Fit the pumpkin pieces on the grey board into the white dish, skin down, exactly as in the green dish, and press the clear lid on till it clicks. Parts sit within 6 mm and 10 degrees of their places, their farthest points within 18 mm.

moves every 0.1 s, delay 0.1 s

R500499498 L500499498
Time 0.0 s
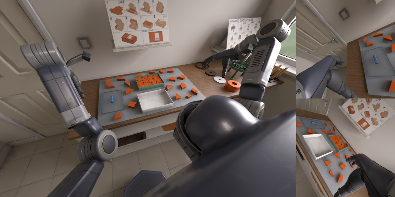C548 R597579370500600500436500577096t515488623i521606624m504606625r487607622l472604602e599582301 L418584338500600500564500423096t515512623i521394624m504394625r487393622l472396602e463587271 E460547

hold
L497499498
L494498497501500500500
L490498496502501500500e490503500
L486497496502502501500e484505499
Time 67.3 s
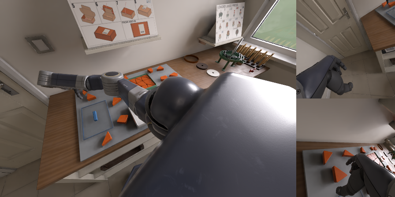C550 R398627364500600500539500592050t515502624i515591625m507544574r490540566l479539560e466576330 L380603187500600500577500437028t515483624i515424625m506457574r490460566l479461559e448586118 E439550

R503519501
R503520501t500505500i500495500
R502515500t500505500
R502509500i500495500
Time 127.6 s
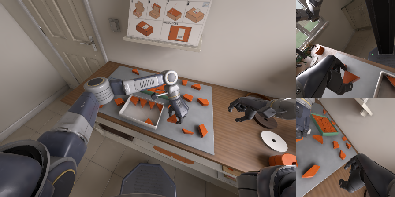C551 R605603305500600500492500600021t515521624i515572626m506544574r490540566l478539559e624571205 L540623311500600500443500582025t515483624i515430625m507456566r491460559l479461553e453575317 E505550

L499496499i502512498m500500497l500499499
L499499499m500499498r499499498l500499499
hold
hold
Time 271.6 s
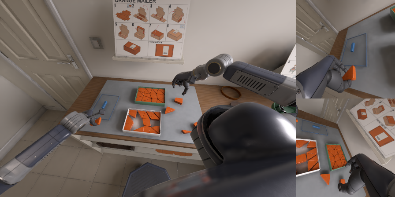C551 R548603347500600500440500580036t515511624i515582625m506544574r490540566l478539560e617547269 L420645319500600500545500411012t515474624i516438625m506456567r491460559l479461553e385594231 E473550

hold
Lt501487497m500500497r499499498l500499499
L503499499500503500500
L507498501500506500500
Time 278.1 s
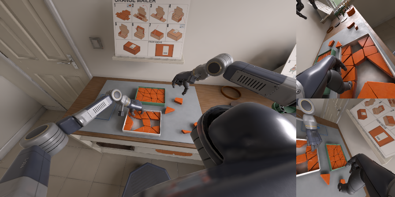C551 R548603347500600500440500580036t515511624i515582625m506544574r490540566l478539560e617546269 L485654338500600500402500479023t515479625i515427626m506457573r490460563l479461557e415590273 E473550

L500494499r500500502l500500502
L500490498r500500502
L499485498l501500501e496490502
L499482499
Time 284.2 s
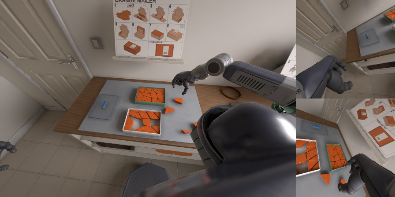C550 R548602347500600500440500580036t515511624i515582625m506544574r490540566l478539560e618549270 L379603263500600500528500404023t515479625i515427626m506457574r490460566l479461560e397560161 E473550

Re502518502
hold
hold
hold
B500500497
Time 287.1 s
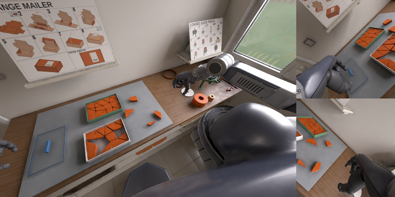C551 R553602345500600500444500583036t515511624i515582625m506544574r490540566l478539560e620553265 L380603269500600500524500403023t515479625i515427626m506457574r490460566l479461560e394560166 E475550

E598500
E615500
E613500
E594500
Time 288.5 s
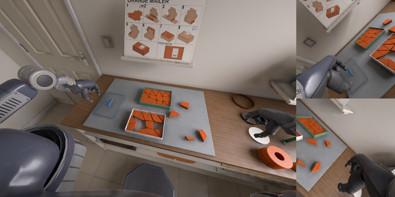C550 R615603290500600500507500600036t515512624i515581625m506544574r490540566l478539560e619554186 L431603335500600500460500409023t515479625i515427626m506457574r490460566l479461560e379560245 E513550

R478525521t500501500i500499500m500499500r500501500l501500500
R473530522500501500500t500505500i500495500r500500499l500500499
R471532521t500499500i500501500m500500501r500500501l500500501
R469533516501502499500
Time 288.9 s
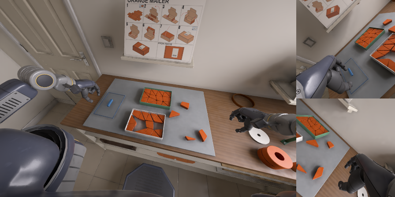C551 R604615300499600500508501600027t515517624i515576625m506543574r490540565l479539559e627557201 L431603334500600500460500409023t515479625i515427626m506457574r490460566l479461560e379560245 E513550

R467533510t500499500i500502500
R466532504501502500500e505528526
R465532499e501534523
R464532493500501500500e497540518
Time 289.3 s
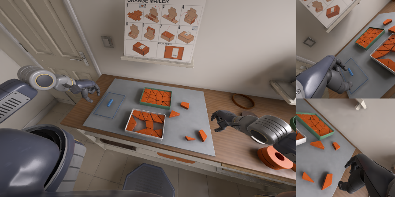C551 R590630304500600500511500599029t515516624i515577625m506544574r490540566l479539560e630570212 L431603334500600500460500409023t515479625i515427626m506457574r490460566l479461560e379560244 E513550

R465531489500502499500e494542513
R467529485e491539508
R469526484e489535504
R477519487500501500500e491526502
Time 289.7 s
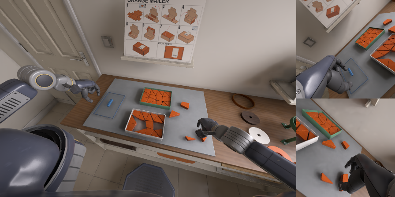C551 R574644299500600500512500599029t515516624i515577625m506544574r490540566l479539560e626587216 L431603334500600500460500409023t515479625i515427626m506457574r490460566l479461560e379559244 E513550

R486511491
R494505494
hold
R500500499
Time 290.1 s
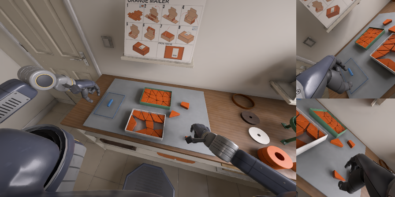C551 R569648296500600500513500599029t515516624i515577625m506544574r490540566l479539560e624592217 L432603334500600500460500409023t515479625i515427626m506457574r490460566l479461560e380560245 E513550

hold
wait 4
R501500499
R502500499
hold
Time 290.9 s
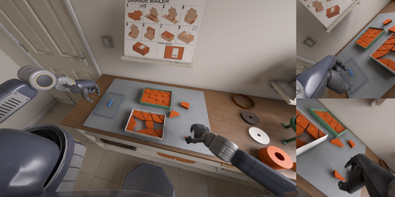C551 R569648296500600500513500599029t515516624i515577625m506544574r490540566l479539560e624592216 L431603334500600500460500409023t515479625i515427626m506457574r490460566l479461560e379560245 E513550

R501500499
hold
hold
R500506499t500504500i500496500
R500513499500499500500t500505500i500495500
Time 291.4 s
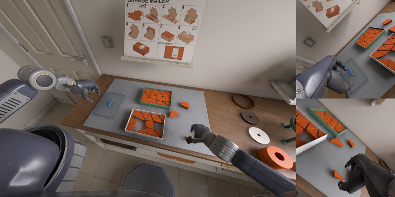C551 R569648296500600500513500599029t515516624i515577625m506544574r490540566l479539560e624591216 L431603334500600500460500409023t515479625i515427626m506457574r490460566l479461560e379560245 E513550

R499519498t500505500i500495500
R499520498500499500500t500504500i500495500
R500515499501499500500t500504500i500495500
R500509499t500504500i500495500
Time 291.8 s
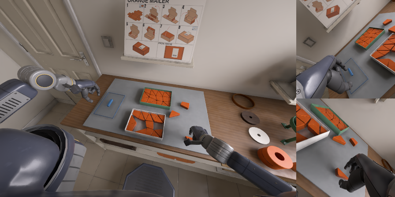C551 R569657296500600500512500599020t515522624i515571626m506544574r490540566l479539560e622595215 L431603334500600500460500409023t515479625i515427626m506457574r490460566l479461560e379560245 E513550

R500504499t500504500i500495500
Rt500504500i500494500
R500500499t500504500i500494500
Rt500505500i500494500
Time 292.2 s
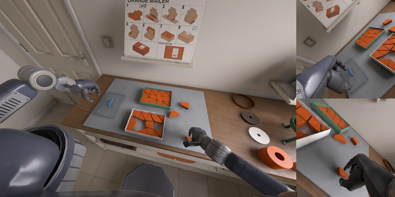C551 R569658296500600501512499599013t515526625i516566626m506544574r490540566l479539560e622595214 L431603334500600500460500409023t515479625i515427626m506457574r490460566l479461560e380560245 E513550

Rt499505500i500494500
Rt500505500i501494500
Rt500505500i501494500
Rt500503499i500496499
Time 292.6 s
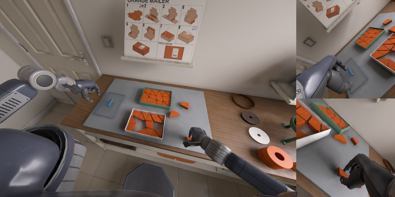C551 R569659296500600501512499599005t515531625i516559626m506544574r490540566l479539560e622596214 L431603334500600500460500409023t515479625i515427626m506457574r490460566l479461560e379560245 E513550

Rt501507498i501492497m500500499r500500498l500500499
R500499499t501511496i502488495m500500497r500500497l500500497
R500495499t501512496l501500497
R500488499t501513496i502488496m500500497r500500497
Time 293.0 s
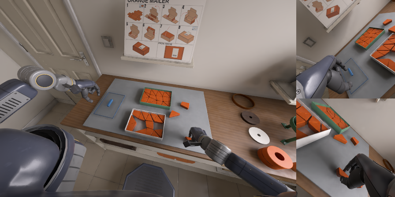C551 R569658296500600500512500599004t515532625i516557626m506544573r490540564l479539558e622595214 L431603334500600500460500409023t515479625i515427626m506457574r490460566l479461560e379560245 E513550

R501479499m500500497r500500497l501501498
R501472499m500500497l500500498
R500473499m500500497r500500497l500500498e507486507
R500479499m500500497l500500498
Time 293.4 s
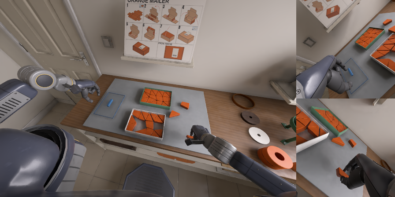C551 R569649296500600501512499599003t515532624i516557626m506544569r490540561l479540555e625590216 L431603334500600500460500409023t515479625i515427626m506457574r490460566l479461560e380560245 E513550

R500489499m500500497r500501497l500501498
R500496499
Rm500500497r500501498l500501498
hold
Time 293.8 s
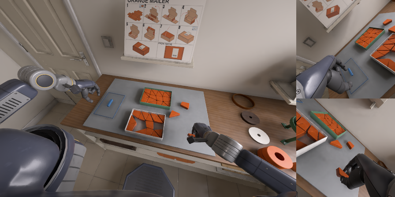C551 R569645296500600501512499599003t515532624i516557626m506544566r490541558l479540553e625589217 L431603334500600500460500409023t515479625i515427626m506457574r490460566l479461560e379560245 E513550

R500500499500499500500
R497500500500497500500m500501498r499501499l500501499
R492499502500494500500
R486498505500489500500
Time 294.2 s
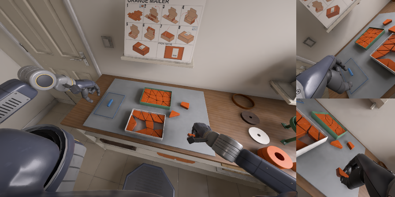C551 R569645296500600500509500600004t515532624i516557626m506544563r490541557l478541551e626589217 L431603334500600500460500409023t515479625i515427626m506457574r490460566l479461560e379560245 E513550

R481498507500485500500r500502499
R477498508500482500500
R476499508500481500500
R476499508500481500500
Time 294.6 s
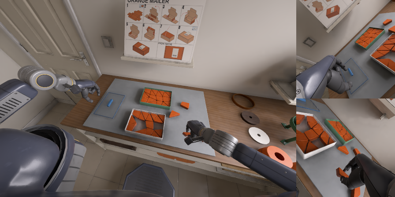C551 R559644300500600500485500599004t515532624i516557626m506545562r490543556l478542551e628585229 L431603334500600500460500409023t515479625i515427626m506457574r490460566l479461560e379560245 E513550

R476499509500481500500
R475499509500481501500e499485533
R476499508501481501500e497483532
R476500508501482500500
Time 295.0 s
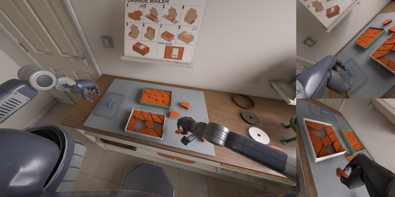C551 R549644304500600500457500590004t515532624i516557626m506545562r490543556l478542551e627578243 L431603334500600500460500409023t515479625i515427626m506457574r490460566l479461560e380560244 E513550

R476500508500482500500
R476499508500481501500
R476499509500481501500
R476500508500481500500
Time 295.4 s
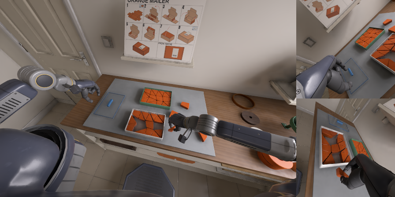C551 R539644308500600500436500577004t515532624i516557626m506545562r490543556l478542551e625573254 L431603334500600500460500409023t515479625i515427626m506457574r490460566l479461560e380560244 E513550

R477499508500481500500
R477499508500481501500
R476499508501481501500
R476500508501481500500
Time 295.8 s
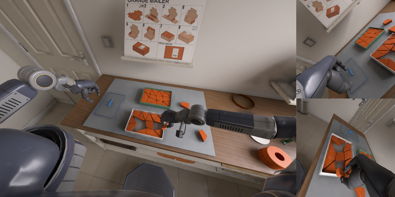C551 R527644313500600500415500552004t515532624i516557626m506545562r490543556l478542551e616564272 L431603334500600500460500409023t515479625i515427626m506457574r490460566l479461560e380560244 E513550

R477500508500481500500t503513497
R476499508500481500500
R476499508500481501500
R476499508500481501500e478517517
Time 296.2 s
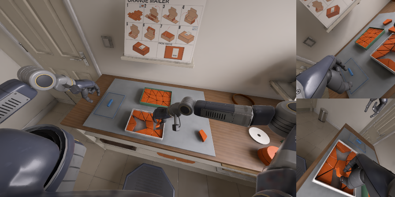C551 R517644317500600500403500526004t516532625i516557626m506545562r490543556l478542551e607570280 L431603334500600500460500409023t515479625i515427626m506457574r490460566l479461560e380560244 E513550

R477500508500481500500e475513518
R476500508501481500500t500512496e472513518
R476499508501481500500
R477499508500481500500
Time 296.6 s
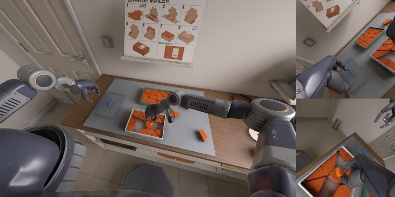C551 R506644321500600500400500497004t516533625i516557626m506545562r490543556l478542551e595575288 L431603334500600500460500409023t515479625i515427626m506457574r490460566l479461560e380560244 E513550

R477499508500481500500
R477500508501481500500
R477500508501481500500e460502514
R477499508500481500500e456500513
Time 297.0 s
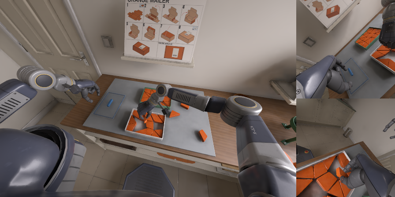C551 R496644325500600500405500468004t515533624i516557626m506545562r490543556l478542551e579578295 L432603334500600500460500409023t515479625i515427626m506457574r490460566l479461560e380559244 E513550

R477499509500481500500e453500510
R477501509501482500500e451500507
R479501507501484500500e452499504
R485500505501487500500
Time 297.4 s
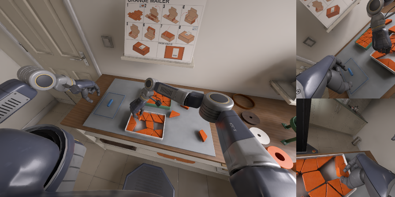C551 R486644329500600500416500446004t515533624i516557626m506545562r490543556l478542551e564578298 L432603334500600500460500409023t515479625i515427626m506457574r490460566l479461560e380559244 E513550

R491500503501492500500
R497500501500496500500
hold
R501499499
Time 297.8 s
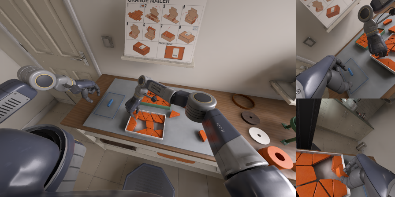C551 R482645331500600500425500434004t515533624i516557626m506545562r490543556l478542551e551578298 L432603334500600500460500409023t515479625i515427626m506457574r490460566l479461560e380559244 E513550

hold
hold
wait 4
R501499498
hold
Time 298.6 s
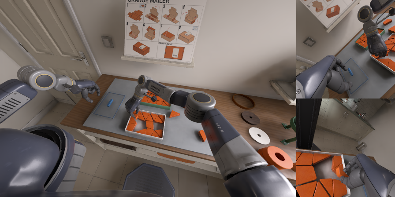C551 R482644331500600500424500435004t515533624i516557626m506545562r490543556l478542551e551578298 L432603334500600500460500409023t515479625i515427626m506457574r490460566l479461560e380559244 E513550

R501499498
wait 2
R501503498
R501507498
R501511498
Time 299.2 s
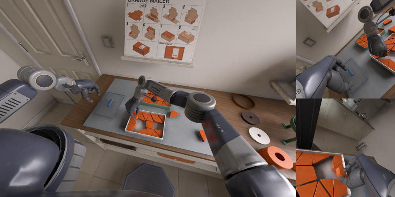C551 R482646331500600500424500435004t515533624i516557626m506545562r490543556l478542551e552578298 L432603334500600500460500409023t515479625i515427626m506457574r490460566l479461560e380559244 E513550

R500514499
R500514499
R500512498
R501508497
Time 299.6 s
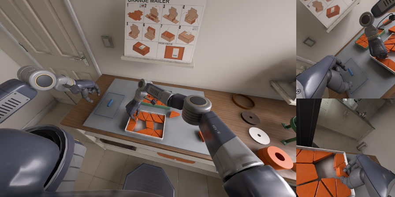C551 R481651331500600500424500435004t515533624i516557626m506545562r490543556l478542551e549581297 L432603334500600500460500409023t515479625i515427626m506457574r490460566l479461560e380559244 E513550

R501505497
hold
R500500498
hold
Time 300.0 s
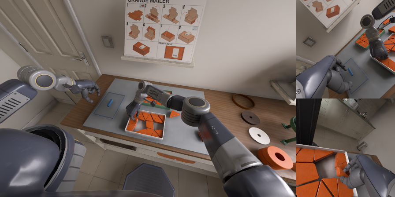C551 R481654331500600500424500435004t515533624i516557626m506545562r490543556l478542551e548583297 L432603334500600500460500409023t515479625i515427626m506457574r490460566l479461560e380559244 E513550

hold
R501499499t501509498i501490497
Rt500503499i500497499
Rt500499500i500501500
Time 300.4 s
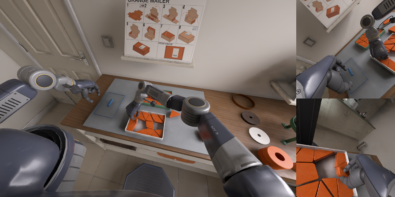C551 R481654331501600500424500435004t515532625i516558626m506545562r490543556l478542551e548583297 L432603334500600500460500409023t515479625i515427626m506457574r490460566l479461560e380559244 E513550

Rt500498500i500502500
Rt500497500i500503500
Rt500496500i499504500
Rt500496500i499507500m500499505r500498504l500498504
Rt500499500i499505500m500499504l500499503
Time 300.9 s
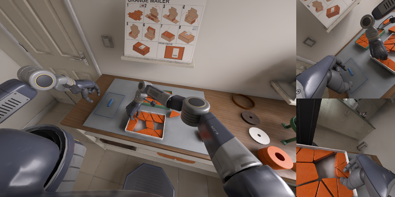C551 R481654331500600500424500435009t515529625i516561626m506545562r490543556l478542551e548583297 L432603334500600500460500409023t515479625i515427626m506457574r490460566l479461560e380559244 E513550

Rm500499508r500498507l501498506
Rm500500505r500499504l501500503
Rr500500504l500500503
Ri500499499m500500502r500500502l500500502
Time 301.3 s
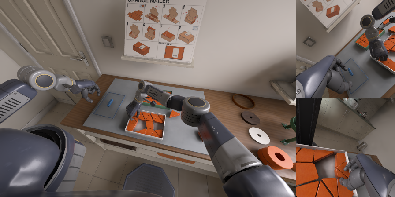C551 R481654331500600500424500435013t515527625i515566626m507544570r490541563l478540557e548583297 L432603334500600500460500409023t515479625i515427626m506457574r490460566l479461560e380559244 E513550

R501498498m500500502r500500502
R501496498m500500502r500500502
R501493499m500500502l501500501
R501487499r500499501
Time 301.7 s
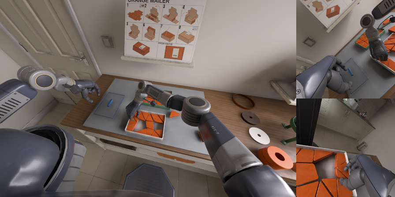C551 R481652331500600500424500435012t515527625i515565625m507544573r490541565l478540559e549582297 L432603334500600500460500409023t515479625i515427626m506457574r490460566l479461560e380559244 E513550

R501483498m500500502l500499501e505490503
R501482498e505489503
R501484499e504491501
R501491499
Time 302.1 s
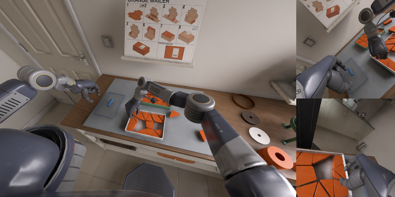C551 R481645331500600500424501435012t515527625i515565625m507544574r490540566l478539560e552578298 L432603334500600500460500409023t515479625i515427626m506457574r490460566l479461560e380559244 E513550

R501496498
hold
hold
hold
R506498498500503501500 Lt500507500i500493500
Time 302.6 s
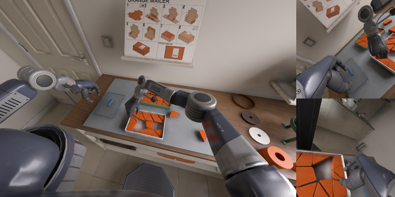C551 R481644330500600500424500435012t515527625i515565625m507544574r490540566l478539560e552578298 L432603334500600500460500409023t515479625i515427626m506457574r490460566l479461560e380559244 E513550

R513496496500507501500 Lt500514500i500486500
R523493492500511500500
R532490489500515500500e554496496 L503499498
R537488488500517500500e558495491 L509501499500501500500
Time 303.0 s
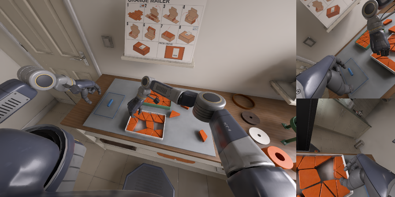C551 R488642328500600500417500445012t515527625i515565625m507544574r490540566l478539560e570577297 L432603334501600500460500409041t515492625i515414626m506457574r490460566l479461560e380559244 E513550

R538488487500518500500e555494487 L517504499500503500500
R537488487500519500500e552492483 L531507499500505500500
R537488487499519500500e548491480 L542510500500507500500
R537488488499518500500e546491476 L549513499500508501500
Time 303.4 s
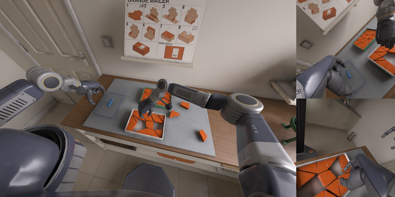C551 R502638324500600501406500467012t515527625i515565625m507544574r490540566l478539560e588575292 L439605334501600500456500410044t515494625i515413626m506457574r490460566l479461560e380559249 E513550

R538488488500518500500e542490474 L552514498501508500500
R538488487500518500500e540487471 L553513497501508500500
R537488487500518500500e538486468 L553513497500509500500
R537488488500518500500e535484466 L552513497500509500500
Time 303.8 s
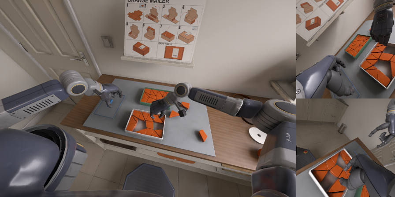C551 R520632318500600500400500498012t515527625i515565625m507544574r490540566l478539560e611569276 L464612333500600500443500418044t515494625i515413626m506457574r490460566l479461560e383560273 E513550

R537489488500518500500e531486464 L552513498500508500500
R537489488500519500500e528484462 L552513498501508500500
R538488488499519500500e526483461 L552514498501509500500
R538488487499518500500e522484458 L552514496500509499500
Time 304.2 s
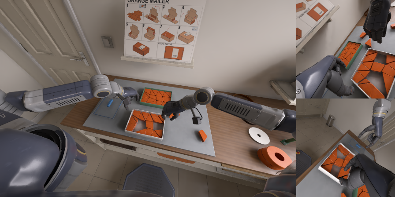C551 R536627313500600500404500526012t515527625i515565625m507544574r490540566l478539560e623561259 L487618333500600500433500426044t515494625i515413626m506457574r490460566l479461560e394563296 E513550

R537488488500518500500e517484459 L552513494500509499500
R536489487500518500500e514483457 L551514491500509500500
R537488488500518500500 L550514490501508500500
R537488488500519500500 L550514489501508500500
